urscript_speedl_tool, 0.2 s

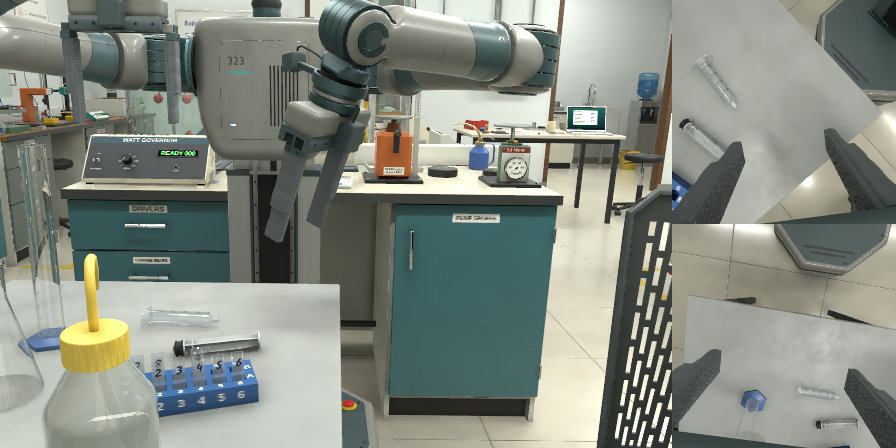R -313 48 872, 0 100 0, 100 0 2, 128. L -50 182 753, -28 94 18, 53 0 85, 83. Base. Camera 324, 0 24 97, 100 -1 0

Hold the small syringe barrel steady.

speedl(in_tool([0.000, 0.000, 0.000, 0.00, 0.00, 0.00]), a=5) # right
rq_move(0) # right
speedl(in_tool([0.106, -0.106, 0.131, 0.25, 0.20, -0.57]), a=5) # left
rq_move(98) # left
set_base([0.000, 0.000, 0.00])
